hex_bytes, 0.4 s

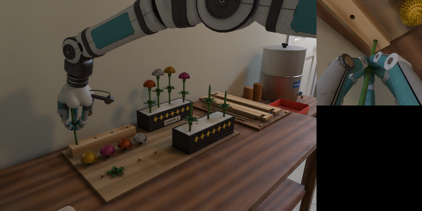R -273 322 719, -25 95 19, -82 -10 -57, 9, tips 0 -11 147, 12 -4 147, 8 10 147, -8 11 147, -12 -4 146. Base. Camera 441, -1 34 94, 100 2 0

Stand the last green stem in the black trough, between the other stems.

7EB6C256181480887CFFF8008008008008008007FE7FD80C8007FD80C800800800800800800
